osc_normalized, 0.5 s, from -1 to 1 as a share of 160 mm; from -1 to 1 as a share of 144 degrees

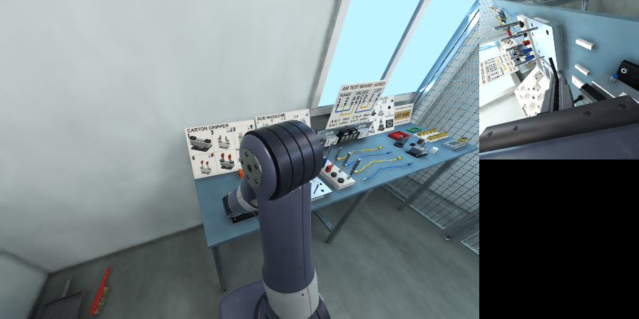R 438 -87 991, 42 -75 -51, -25 45 -86, 4. Base. Camera 24 134 1550, 76 -17 -62, -22 -98 0

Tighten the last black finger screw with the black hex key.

[0.010, 0.021, 0.374, -0.001, -0.003, 0.004, 0.99, 0.000, 0.000, 0.000]
